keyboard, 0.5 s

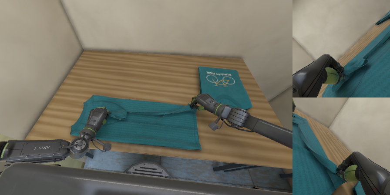R 255 569 351, -22 91 34, -49 -40 77, 0, tips 14 42 124, 22 50 125, 3 50 126, -12 47 122, -28 49 110. L -208 581 306, 7 79 61, -23 61 -76, 0, tips 15 -41 125, 22 -54 127, 2 -49 125, -13 -47 121, -27 -49 109. Base. Head 6 54. Camera 628, 0 81 58, 100 0 0

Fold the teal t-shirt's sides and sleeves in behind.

R> d4 f4 s4 i8 q1 j5 L> f2 s2 i3
